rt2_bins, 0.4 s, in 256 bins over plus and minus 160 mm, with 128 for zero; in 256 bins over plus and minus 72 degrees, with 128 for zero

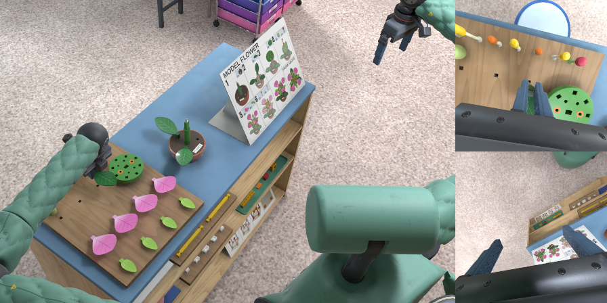R 494 -650 429, 0 0 -100, 0 100 0, 110. L 853 205 85, 21 6 -98, 30 -96 0, 12. Camera -77 450 1293, 48 -42 -77, -60 -80 5

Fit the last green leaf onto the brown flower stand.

0 128 128 128 128 128 128 0 123 91 195 128 129 140 255
